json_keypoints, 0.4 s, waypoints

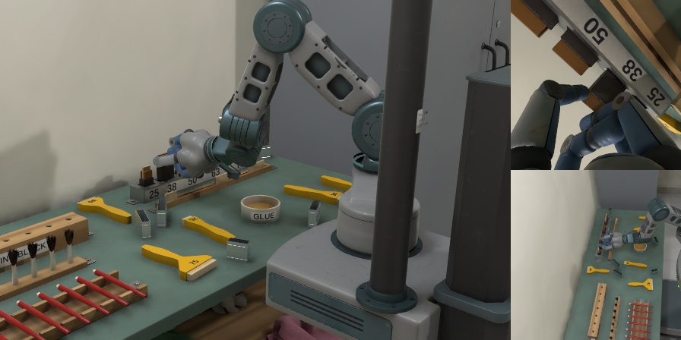R 670 -71 87, 94 -2 -33, 2 100 0, 31, tips 0 -27 159, -15 0 128, 0 23 158, 23 0 97. Base. Camera -534 1012 615, 62 -72 -33, -75 -66 2
{"arm": {"points": [556.8, -68.5, 126.7, 669.4, -96.9, 86.9, 670.6, -45.5, 86.8], "thumb": [0.0, -26.9, 158.9], "index": [-15.1, 0.0, 128.3], "middle": [0.0, 23.5, 158.1], "ring": [22.9, 0.0, 96.7]}, "base": [0.0, 0.0, 0.000]}

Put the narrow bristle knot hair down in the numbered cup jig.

{"arm": {"points": [557.0, -68.7, 117.5, 669.8, -89.9, 77.9, 670.6, -53.0, 77.8], "thumb": [0.0, -17.7, 155.5], "index": [-18.4, 0.0, 125.0], "middle": [0.0, 10.6, 152.2], "ring": [23.6, 0.0, 98.5]}}
